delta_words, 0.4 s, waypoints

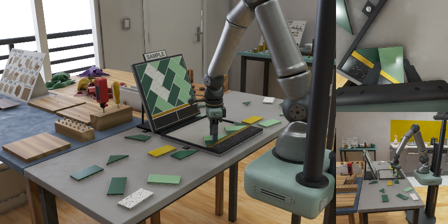R 162 547 1364, 0 100 0, -4 0 100, 50. Base. Camera 581, -1 31 95, 100 3 0

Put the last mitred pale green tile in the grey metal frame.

R right 0 open 15 B500500500
